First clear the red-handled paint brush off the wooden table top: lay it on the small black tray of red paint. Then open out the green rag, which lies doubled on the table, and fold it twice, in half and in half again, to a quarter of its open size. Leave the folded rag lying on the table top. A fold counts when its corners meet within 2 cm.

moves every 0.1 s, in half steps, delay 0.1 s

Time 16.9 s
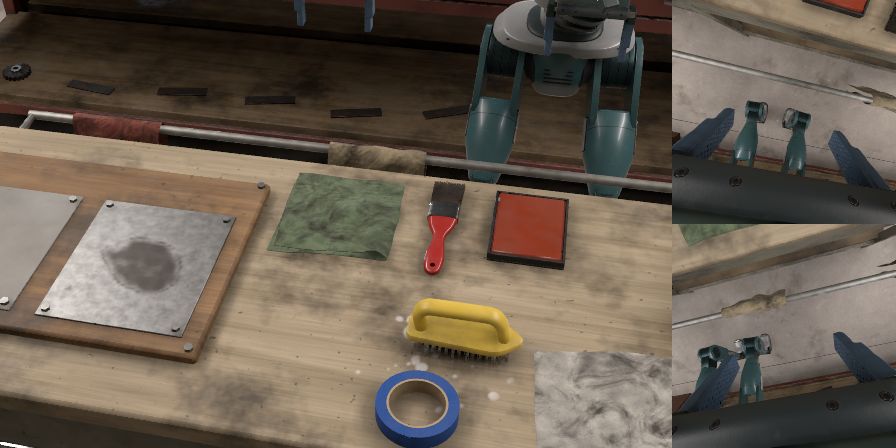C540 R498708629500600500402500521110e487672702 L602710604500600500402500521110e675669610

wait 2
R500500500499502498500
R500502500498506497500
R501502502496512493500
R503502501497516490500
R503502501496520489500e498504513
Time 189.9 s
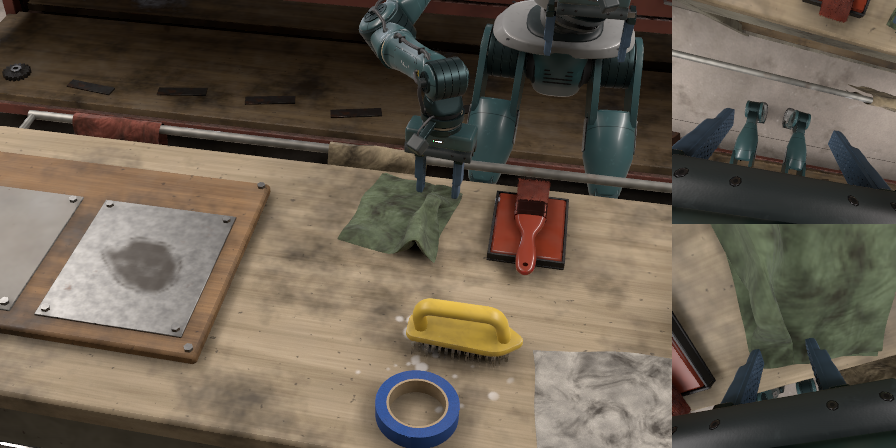C540 R540756571500600495406501533050e521719643 L602710604500600500402500521110e675670610

R500500500
hold
hold
hold
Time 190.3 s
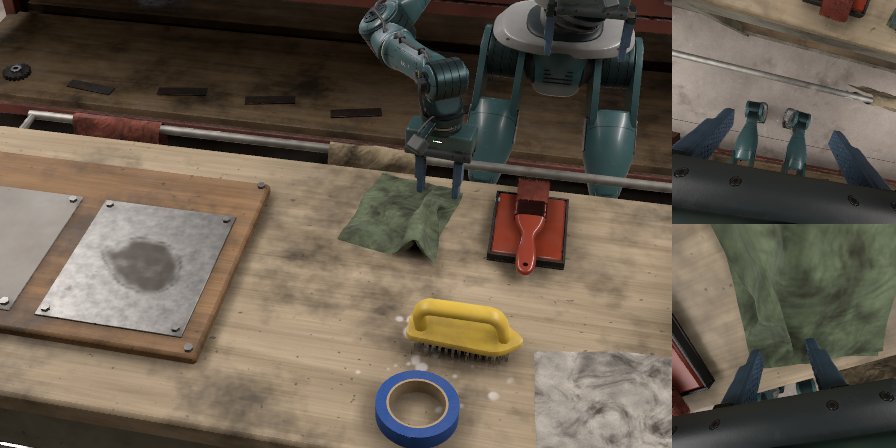C540 R540756571500600495406501533050e521719643 L602710604500600500402500521110e675670610

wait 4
R500504500
R500506500
R500508500
hold
hold
R498508501500500500540
R494508501500500500540
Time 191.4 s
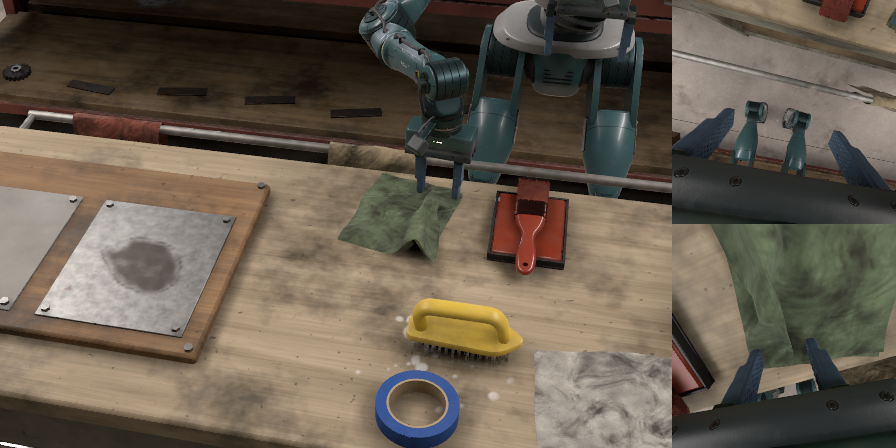C540 R540756571499600495406501533050e521719643 L602710604500600499402500521110e675670610

R488508502501500502540
R484508504501500502537
R484508504
R485508506
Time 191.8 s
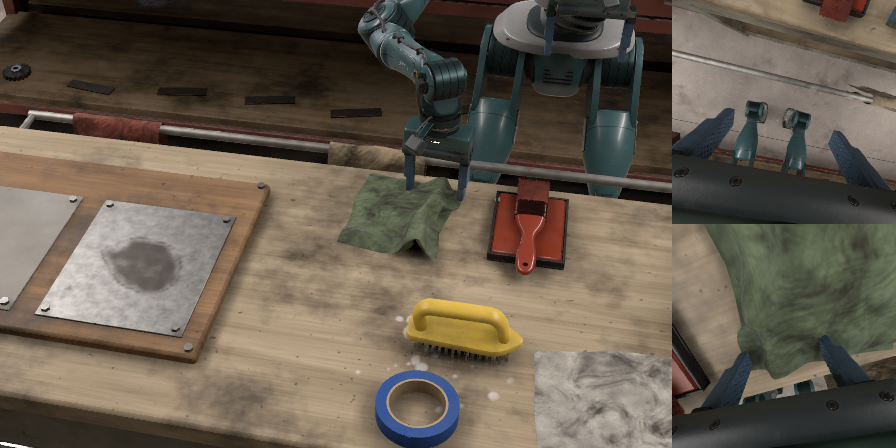C540 R538756571498600495406500533083e520719644 L602710604500600500402500521110e675670610

R485508506
R482510505
R484510504
hold
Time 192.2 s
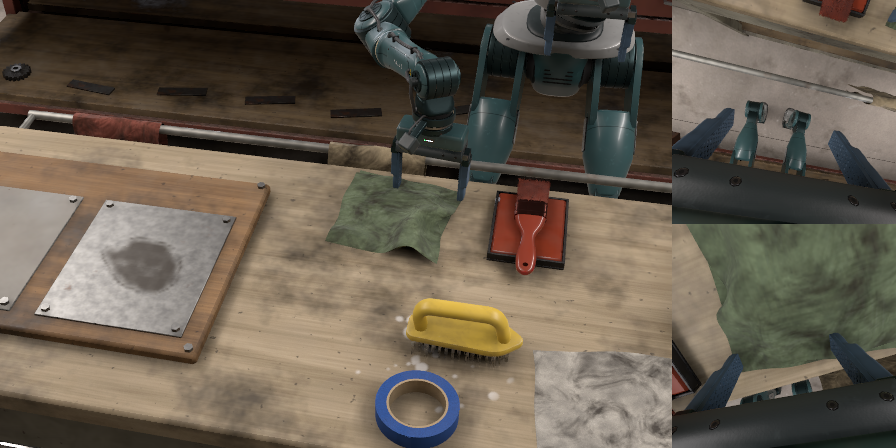C540 R535756572498600495406500533102e518719645 L602710604500600500402500521110e675670610

R495510503
hold
hold
hold
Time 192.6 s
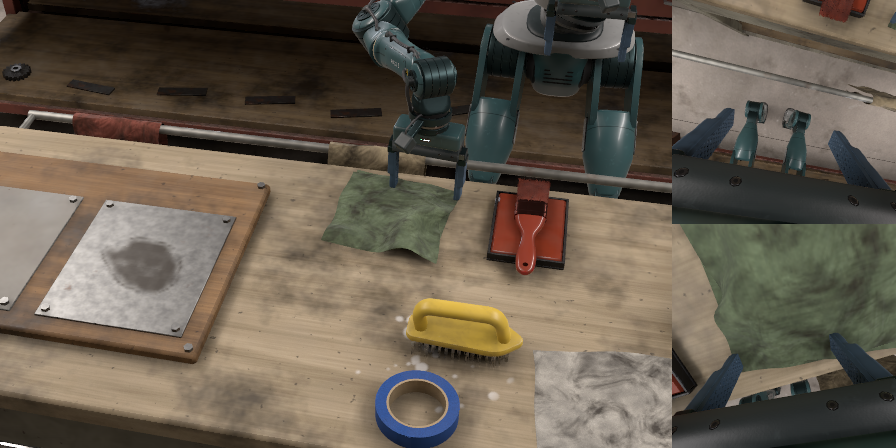C540 R534756572498600495406500533102e518720646 L602710604500600499402500521110e675670610

hold
R502510499502498499500
R507510496502494499500
R509510492501492497500
R512510493499492498500
R510510494500494500500
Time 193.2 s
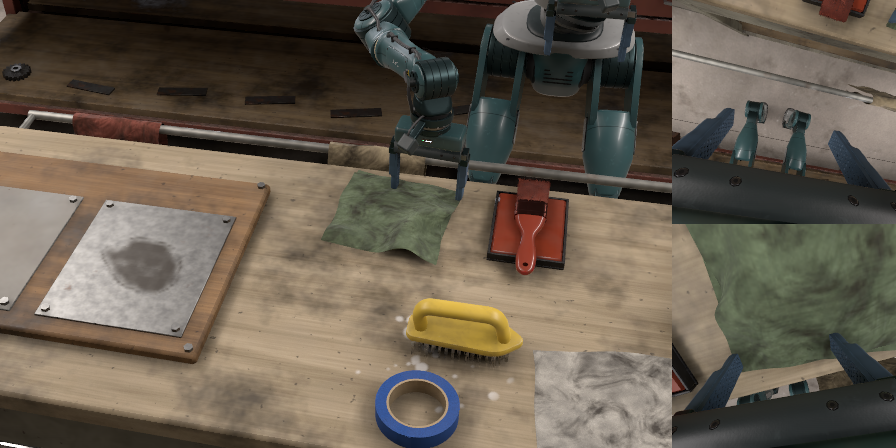C540 R535756572499600495405500530102e519719645 L602710604500600499402500521110e675670610

hold
R502510499501498497500
hold
hold
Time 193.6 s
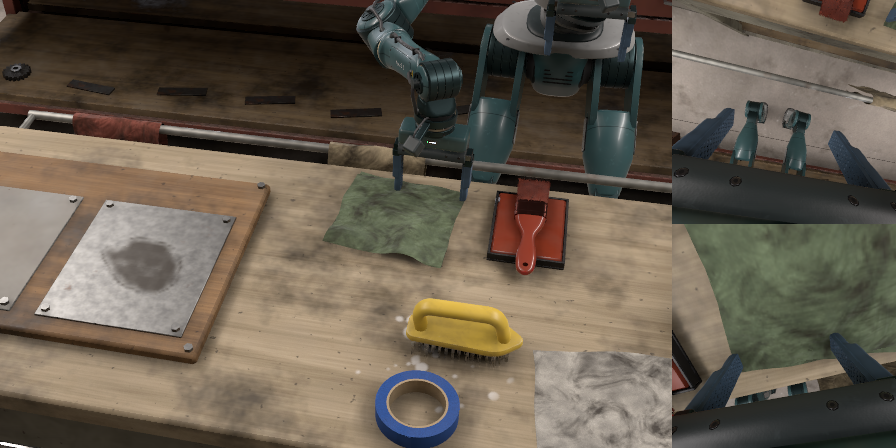C540 R537756571499600495404500527102e520719644 L602710604500600499402500521110e675670610

hold
R499500498500500500500
R500488500
R499476498
R501460490497500499500
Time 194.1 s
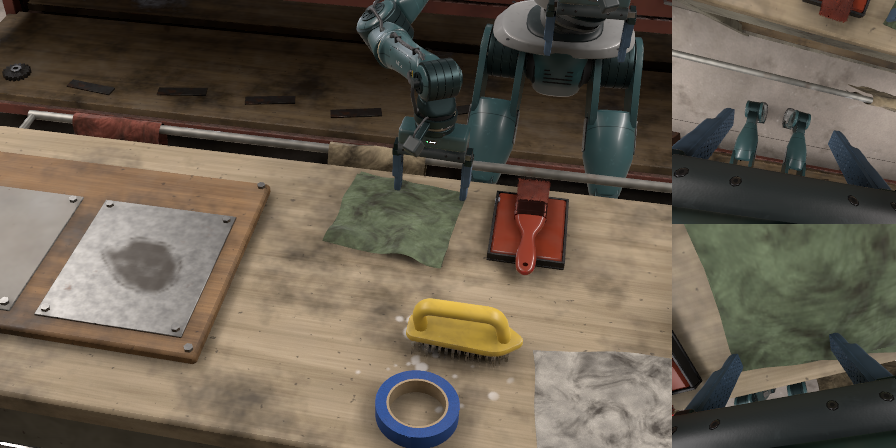C540 R537755571498600496404500527102e520718644 L602710604500600500402500521110e675670610

R503456477496500500500
R506468455493498504500
R508486438490498506500
R510496430488498507500
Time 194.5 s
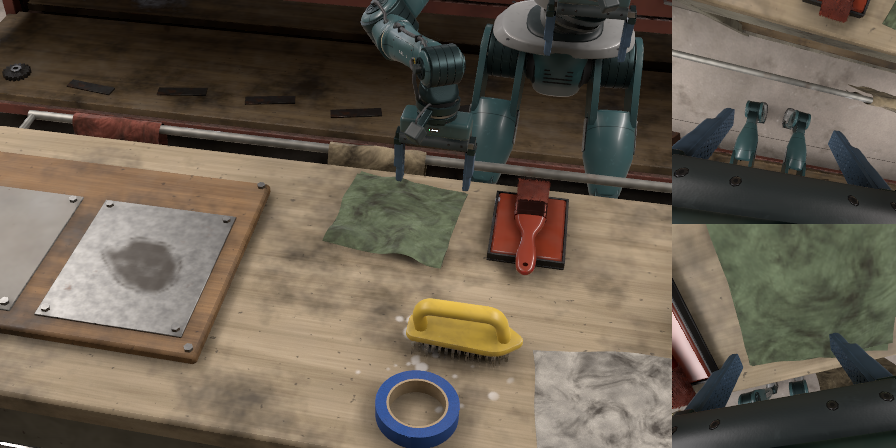C540 R537748566498600493404500527102e523713640 L602710604500600500402500521110e675670610

R509498435488498507500
R506506455490498506500
R504514475
hold
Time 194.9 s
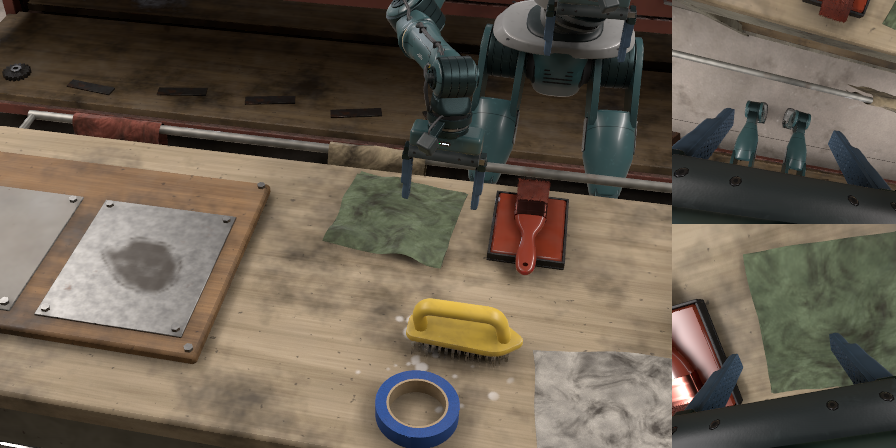C540 R539747554494599485403498525102e533707635 L602710604500600500402500521110e675670610

hold
hold
hold
R499502498500500500460
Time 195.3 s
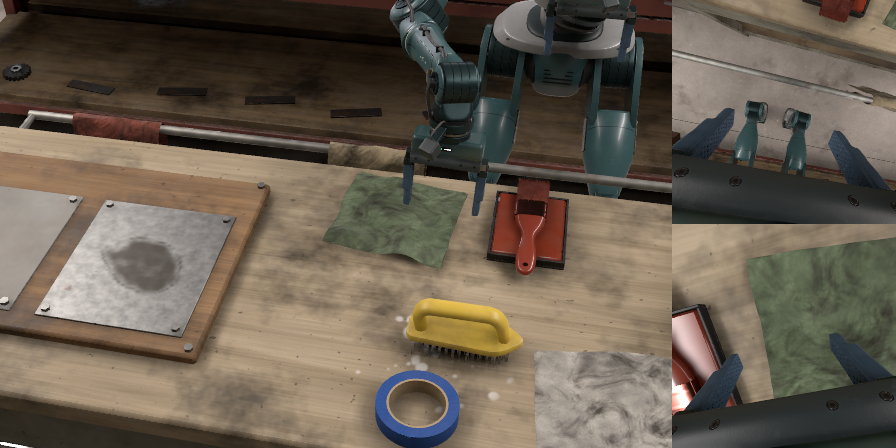C540 R539749553493599484403498525102e534708634 L602710604500600500402500521110e675670610

R499506498500502500460
R500508496498502501460
R499510494498504501466
R499510494
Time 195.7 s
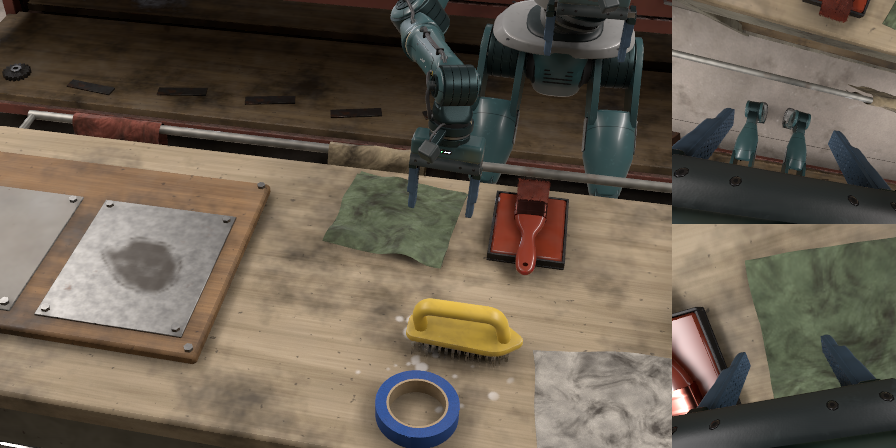C540 R539750552493598484404497526079e535708634 L602710604500600500402500521110e675670610

R499508494500504500500
R499508494498504501500
R497510495499504503500
R497512495499504503500
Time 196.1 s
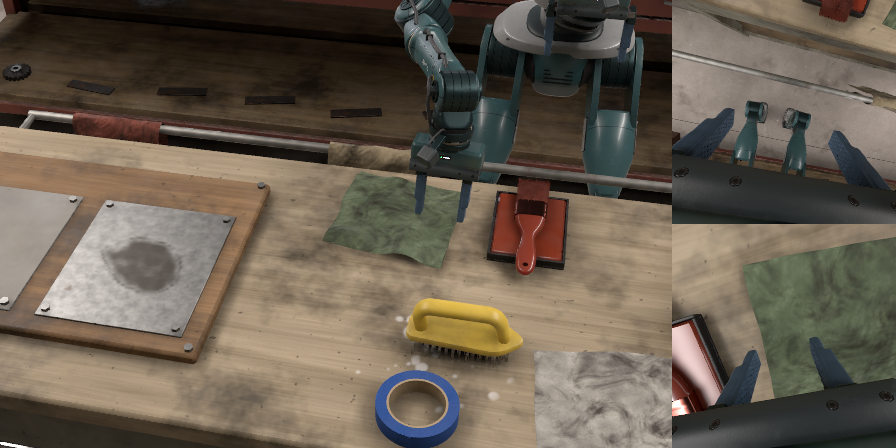C540 R539752551492598483404497529058e537708634 L602710604500600500402500521110e675670610

R499510494498504501500
R499508494500504500500
R500510496500504500500
R500508496498504501500
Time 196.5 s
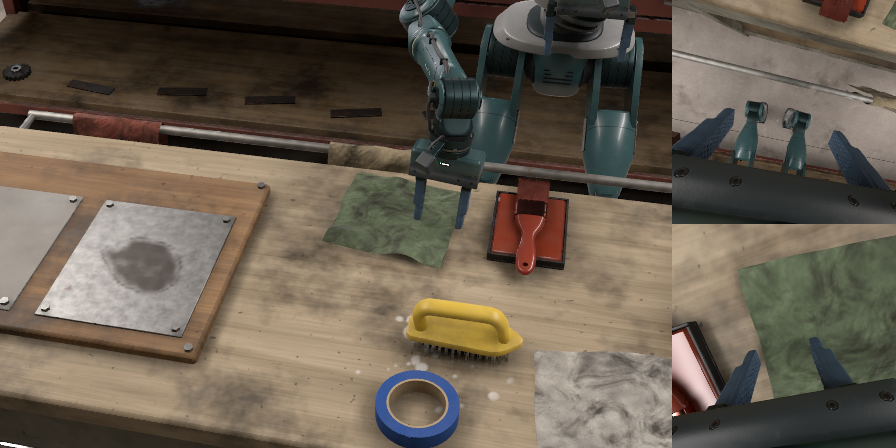C540 R538754549491598484405496532058e539708633 L602710604500600500402500521110e675670610

R498512497
R496512498
R500512500
R500510500
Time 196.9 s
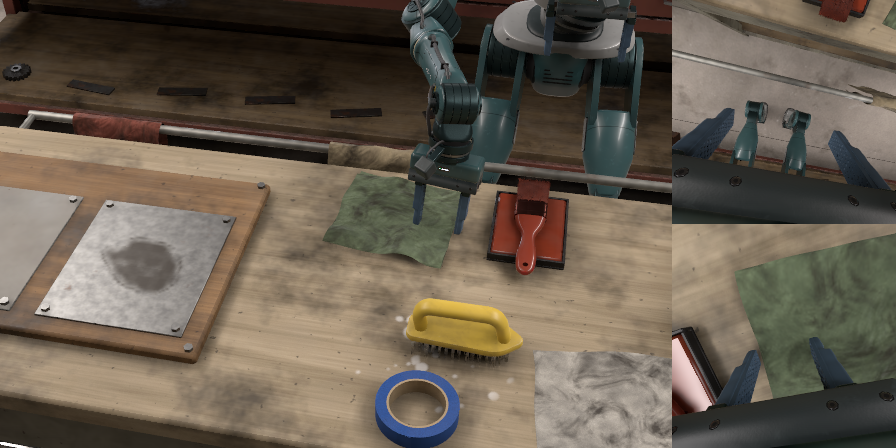C540 R538756549490598483406496533058e540708633 L602710604500600500402500521110e675670610

R500500500
hold
hold
hold
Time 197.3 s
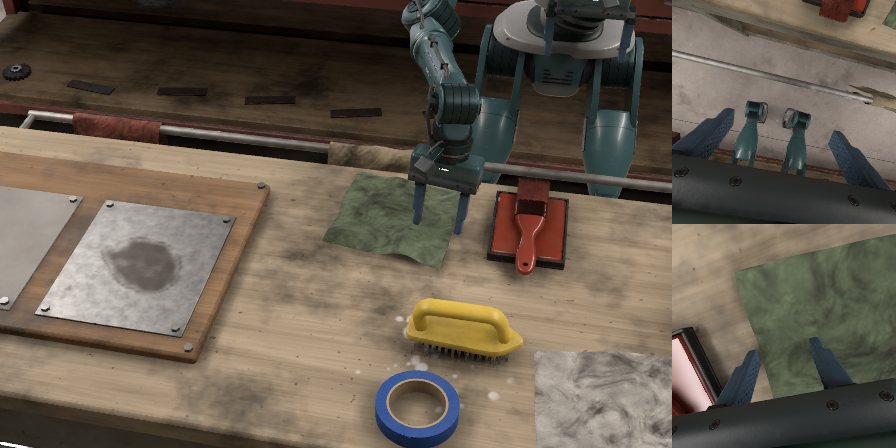C540 R538756549490598483406496533058e540708633 L602710604500600500402500521110e675670610

hold
hold
hold
R500502500
R500506500
R500508500
hold
R500510500
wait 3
R500510500502500499500
R500510500501500497500
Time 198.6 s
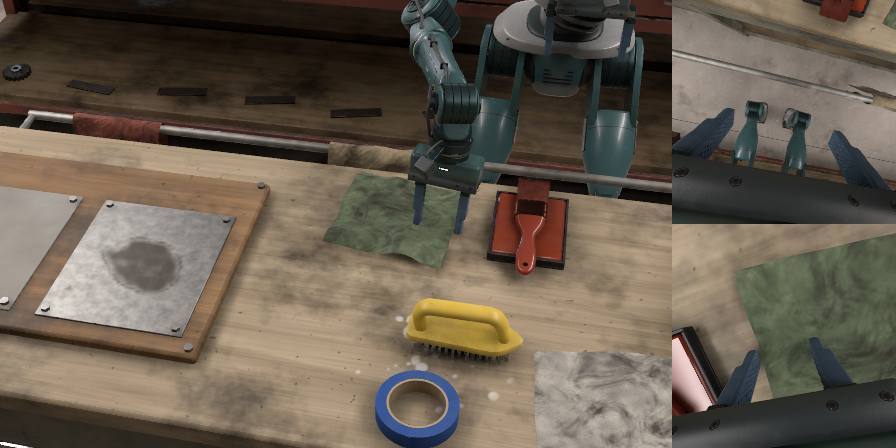C540 R538756549490598483406497533058e539708633 L602710604500600499402500521110e675670610

hold
hold
hold
hold
hold
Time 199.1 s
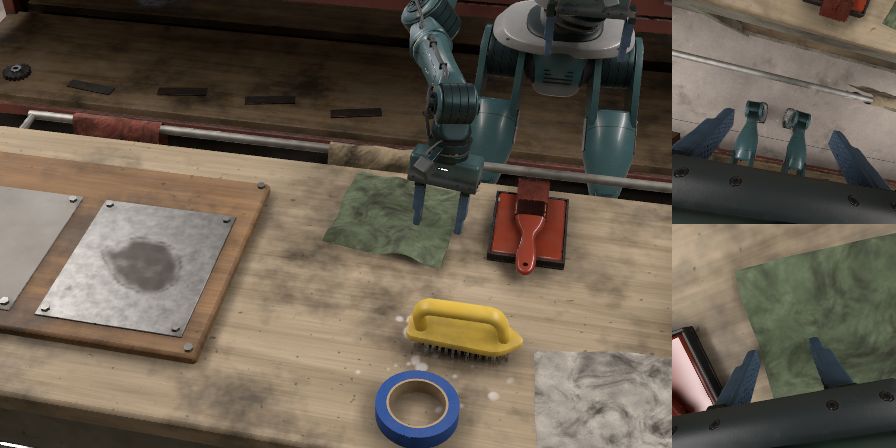C540 R538756549491598483406497533058e539708633 L602710604500600499402500521110e675670610

R500510500500500500500
hold
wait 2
R500512500503502501478
R495510503
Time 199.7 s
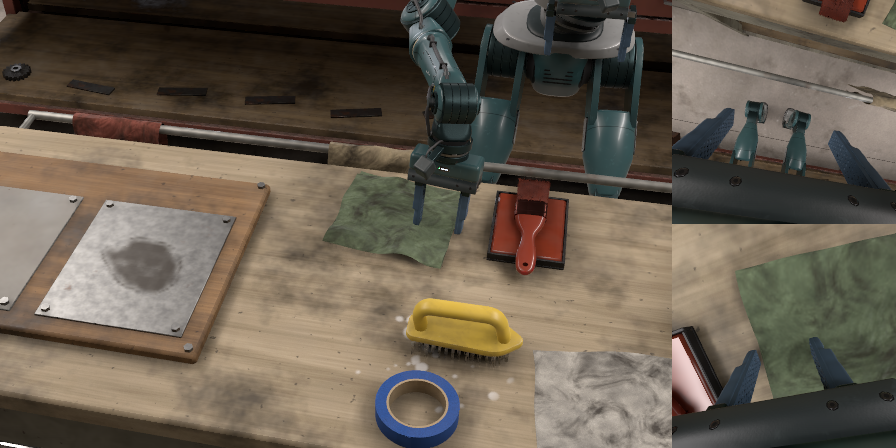C540 R538756549491598482406497533058e539709633 L602710604500600499402500521110e675670610

R489510504501500502500
R481512506
R487512505
R490510503
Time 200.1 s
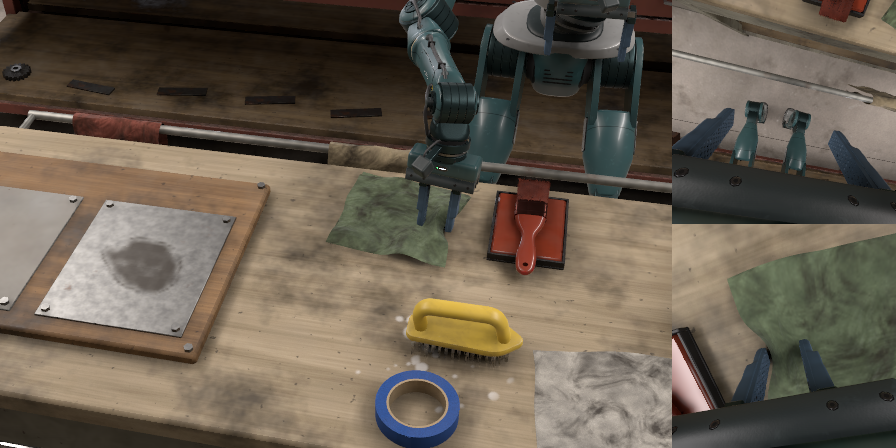C540 R537756549490598482406496533036e538709633 L602710604500600499402500521110e675670610

hold
hold
hold
R490510503503500501490
R485510506502500503490
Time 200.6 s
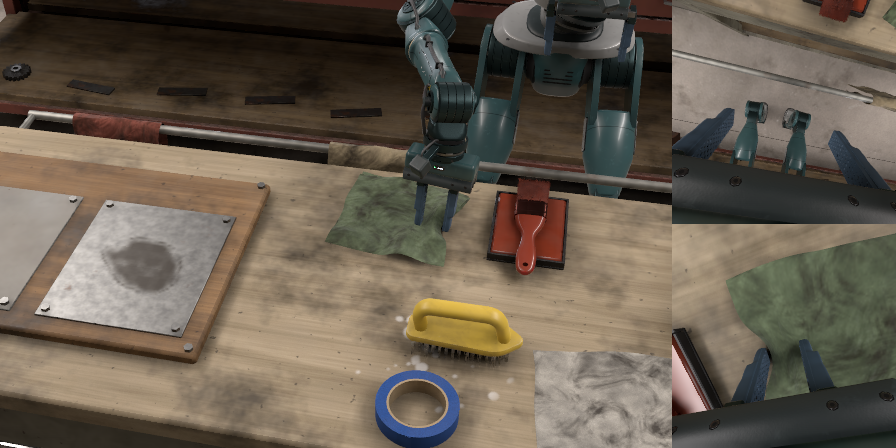C540 R536756550490598483406496533036e537709634 L602710604500600499402500521110e675670610

R483510507502502503490
R483510507501502502490
R482512505501500502490
R489512504501500502492
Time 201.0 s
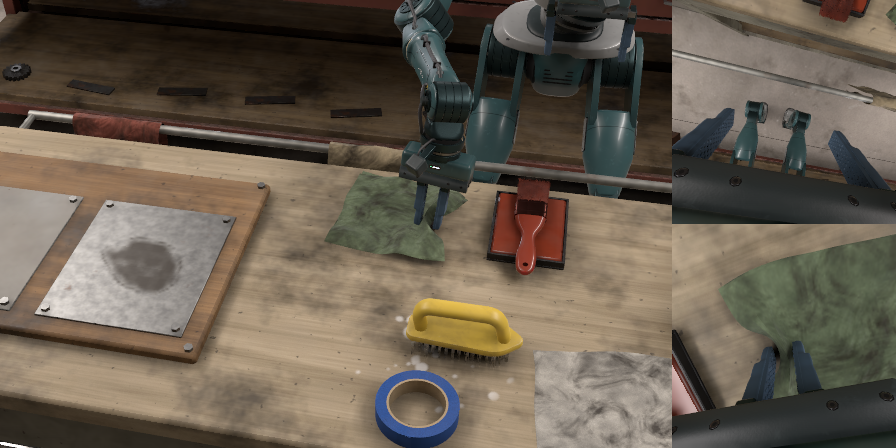C540 R533756551488598483406494534017e536710634 L602710604500600500402500521110e675670610

R492512502503500501492
R497512502503500501493
R498512501502500499495
hold
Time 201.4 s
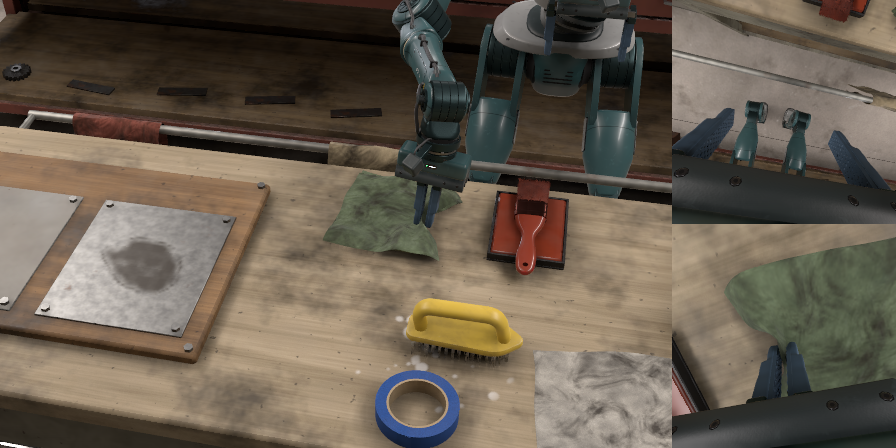C540 R532756551487598484406493533008e535710634 L602710604500600499402500521110e675670610

hold
hold
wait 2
R497502502499502494500
R494492501497502486500
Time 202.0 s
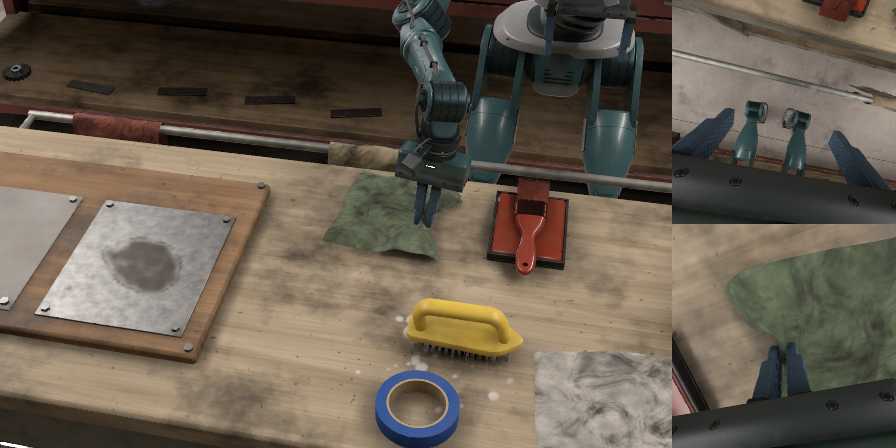C540 R532756551488598484406494533008e535710634 L602710604500600499402500521110e675670610

R488478502493502476500
R487466505489502469500
R485466506487500466500
R482474505487500466500
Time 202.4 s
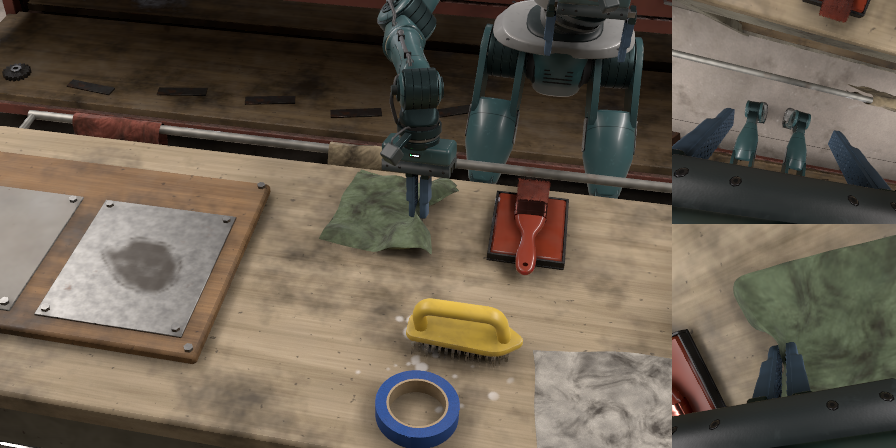C540 R530751552505597478407512534007e529710637 L602710604500600500402500521110e675670610

R481478506486500467500
R477480508485502465500
R475484509485502465500
R473488509485502465500
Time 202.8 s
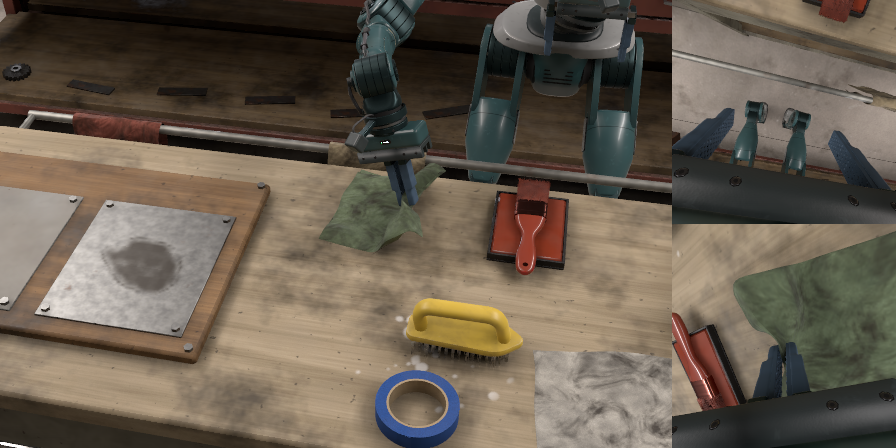C540 R525746553528591468413538532007e520714642 L602710604500600500402500521110e675670610

R472492511483502466500
R468496512484502468500
R468502512485502469500
R468508512486504471500
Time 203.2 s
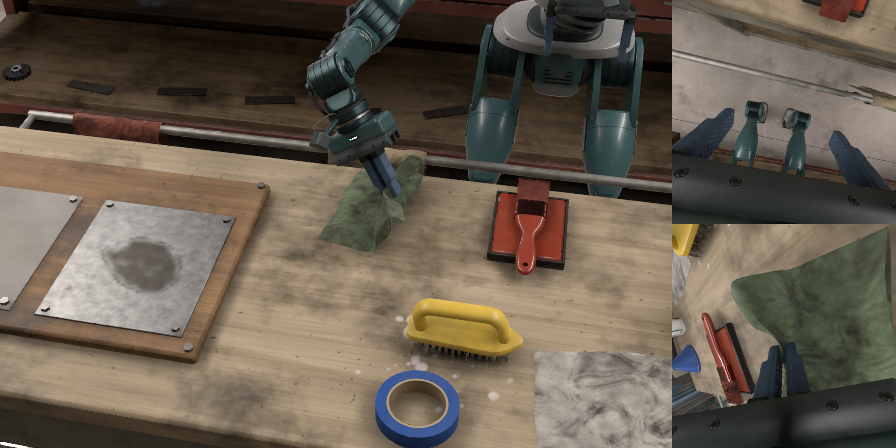C540 R519745556547577458425561527007e513719648 L602710604500600500402500521110e675670610

R466518513488504475500
R464522514490504478500
R469522511490502483500
R477518508492502486500
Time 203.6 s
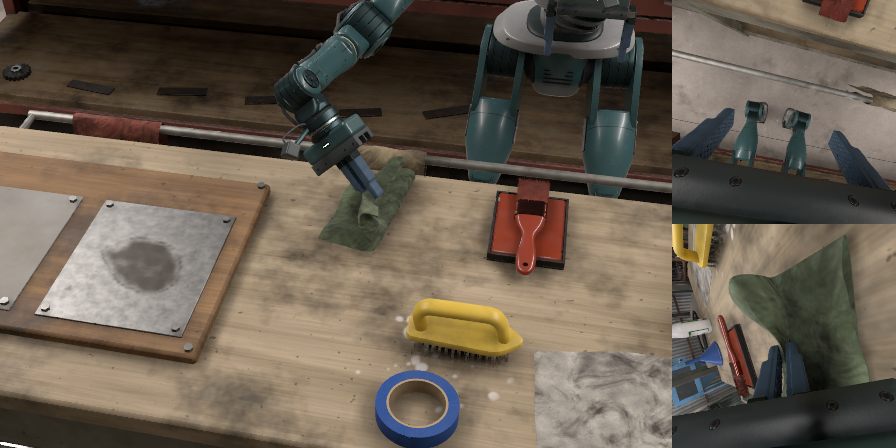C540 R512748558559564450438575523007e510724653 L602710604500600500402500521110e675670610

R489510504
hold
hold
hold
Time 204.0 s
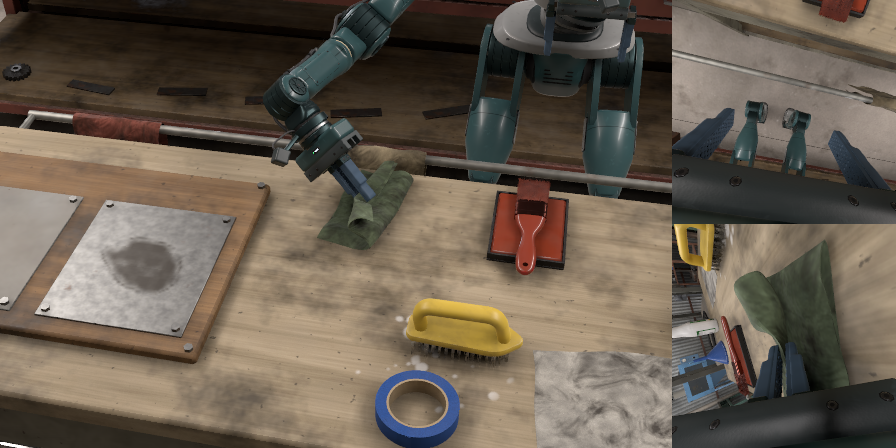C540 R510750559561560448442578521007e510725654 L602710604500600500402500521110e675670610

hold
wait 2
R502496499500500500539
R503494498
R503492498
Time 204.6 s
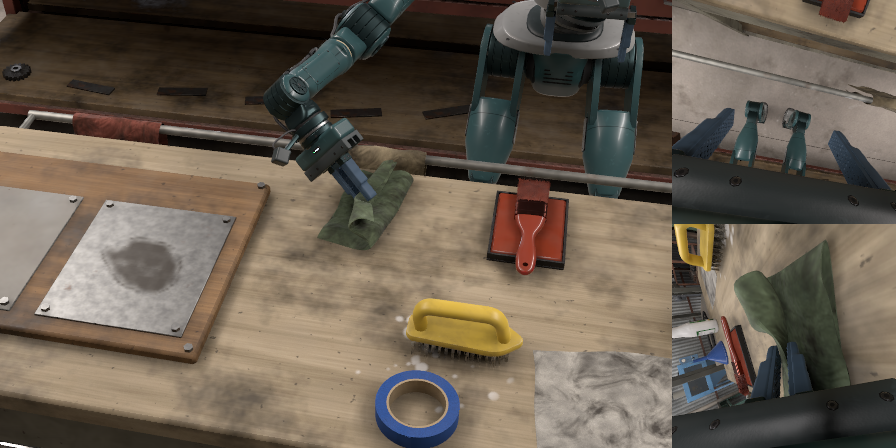C540 R510749559561560448441578522014e510725654 L602710604500600500402500521110e675670610

R504492500
R504490500
R503490498
hold
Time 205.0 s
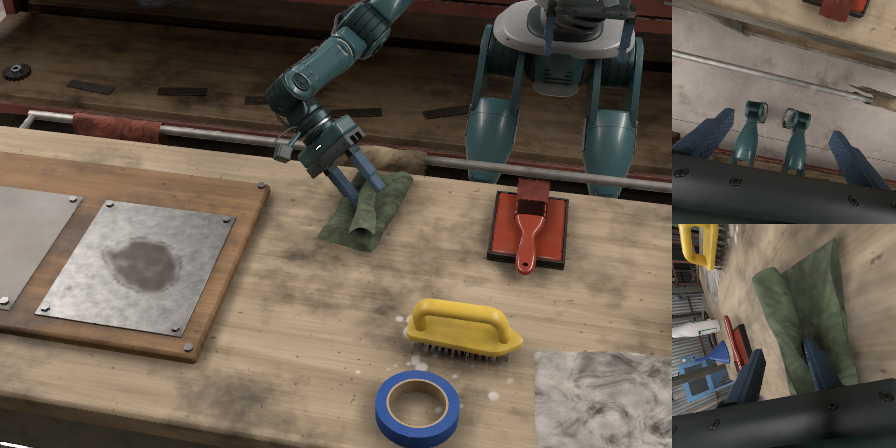C540 R511748559561560448441578522046e510725654 L602710604500600500402500521110e675670610

R502498499
hold
hold
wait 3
R487492505
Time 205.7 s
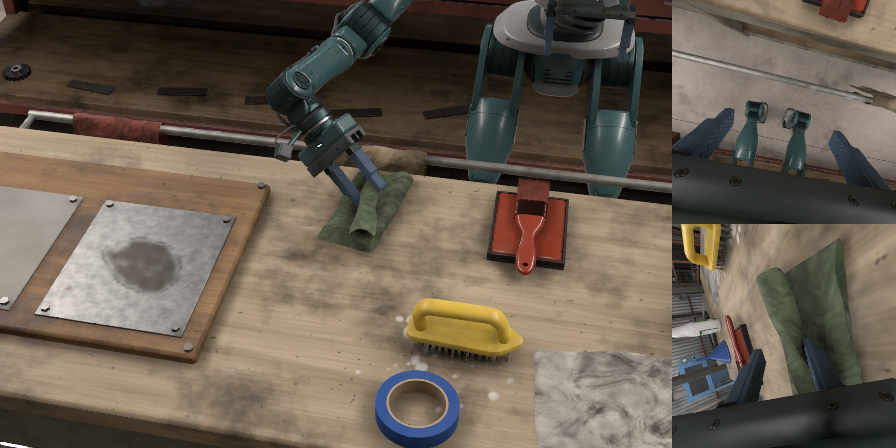C540 R511747559561560448441578522046e510725654 L602710604500600500402500521110e675670610

R474484510499500503500
R466476513500502504500
R468474512500502504500
R473474509502500508500
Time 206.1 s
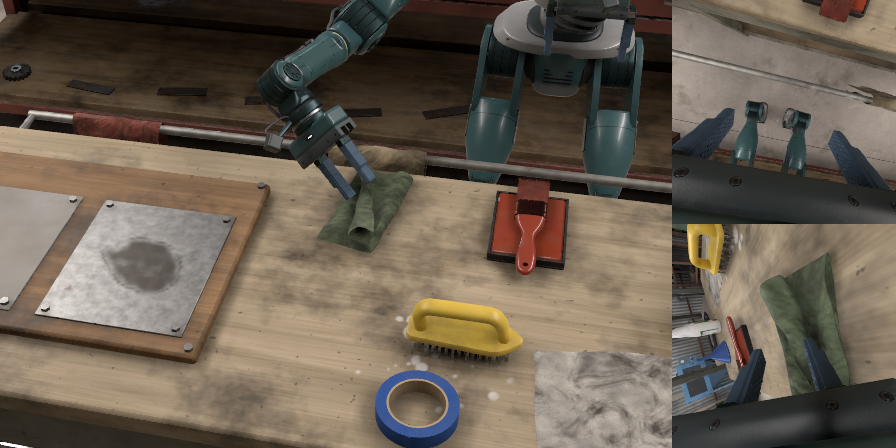C540 R506744561559561448440577522046e508723655 L602710604500600500402500521110e675670610

R481476506502500512500
R489472504505502520500
R494470501507502528500e489478504
R499468498510502533500
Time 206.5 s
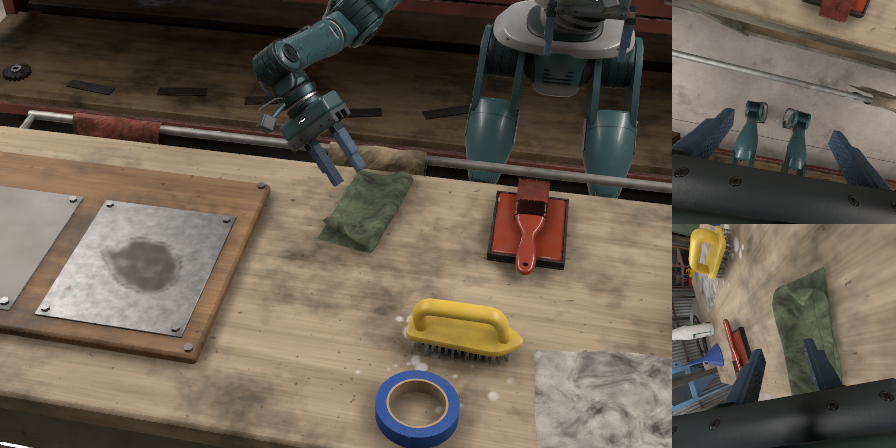C540 R502738562552569449432569524046e506719655 L602710604500600500402500521110e675670610

R505468497511502535500
R510470494511502535500
R515476489509500536500
R520484482507500537500
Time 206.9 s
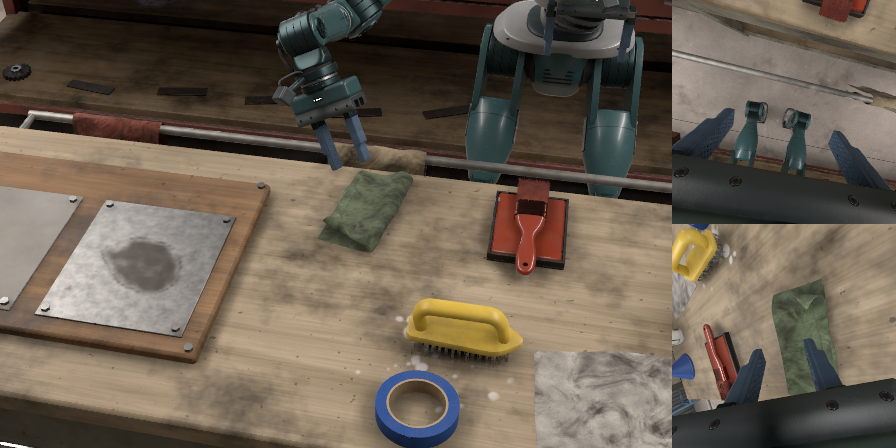C540 R504732561532583454417548530046e505713654 L602710604500600500402500521110e675669610

R522492478507502537500
R527496475506502535500
R531502473506502535500
R531502470504500535500
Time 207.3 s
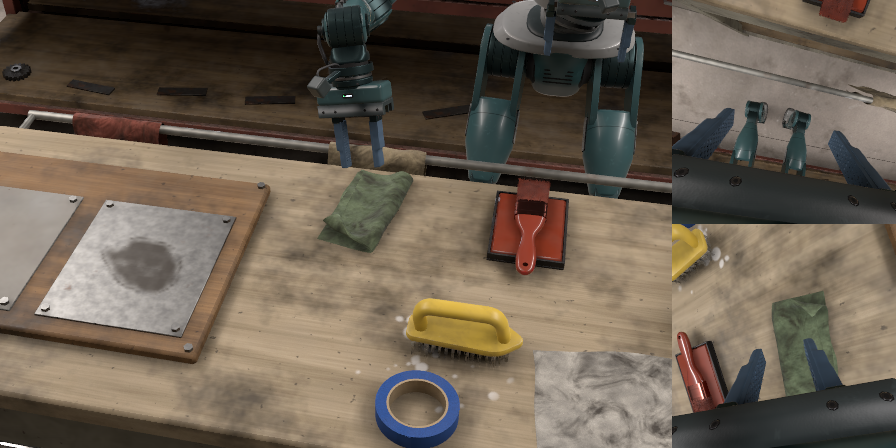C540 R509730556508591459408523532046e510709649 L602710604500600500402500521110e675669610

R528502472504500532500
R521502481503502526500
R514502488503502517500
R506500494
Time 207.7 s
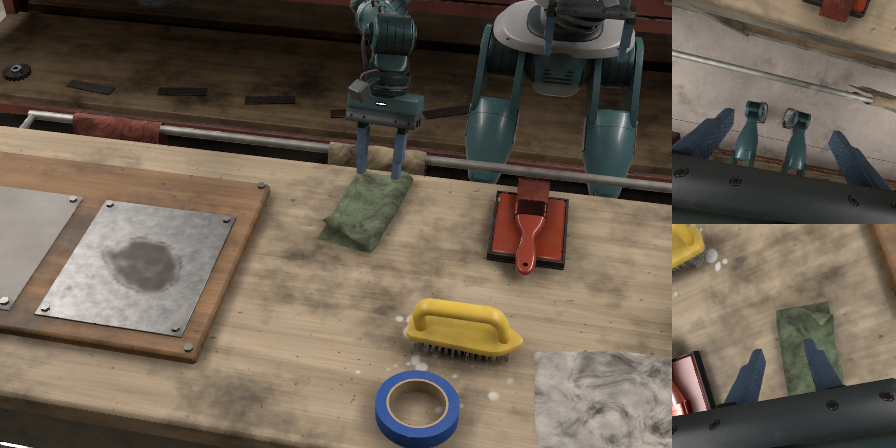C540 R514731551488592461406502534046e517706643 L602710604500600500402500521110e675669610

hold
R500500500500500500500
hold
R503500501
R515502505505502497500
R530502513513504495500
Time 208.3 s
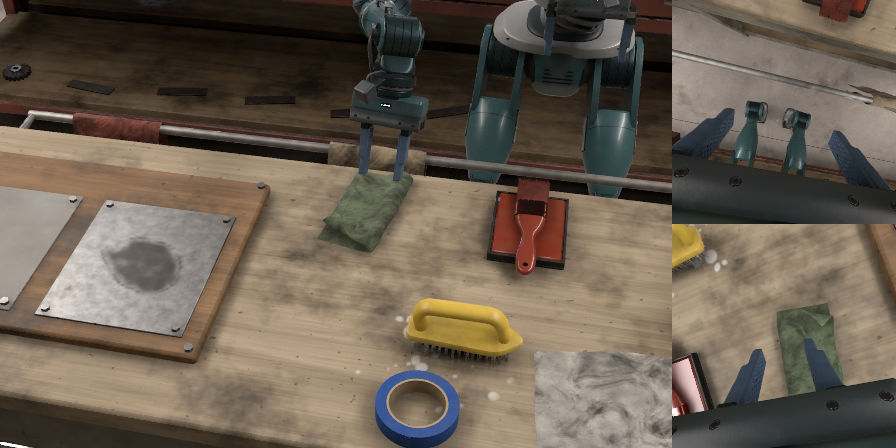C540 R514731551487591462406500534046e518706642 L602710604500600500402500521110e675669610

R549500521520508491500
R561500525525510491500
R564500528526512490500
R563502526526512490500
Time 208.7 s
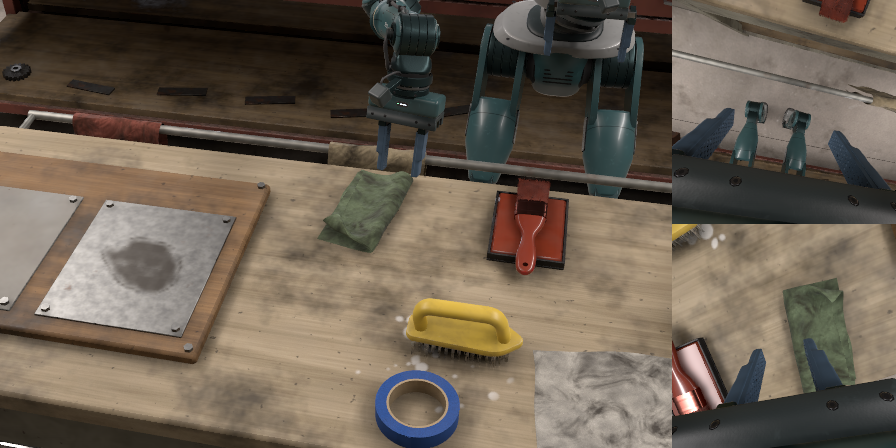C540 R523731555490596474408501539046e523704639 L602710604500600500402500521110e675669610

R549500521522508490500
R531500514515506494500
R514500508
hold
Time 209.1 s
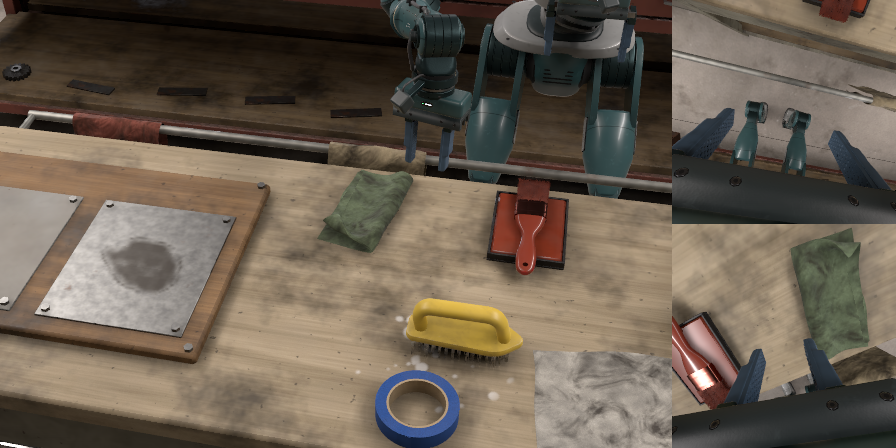C540 R534731559495599490411500545046e531701635 L602710604500600500402500521110e675669610

R500500500
hold
R499500498500498500514
R492500498502494503500
R484502496501488509500
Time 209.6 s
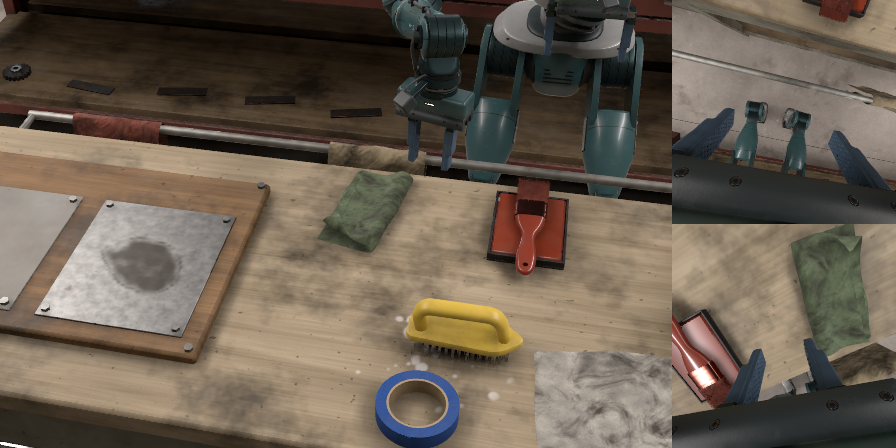C540 R534731559495599491411500545050e531701635 L602710604500600500402500521110e675669610

R474502494500480512500
R464504493500474516500
R458504492501470518500
R458506492502470520500
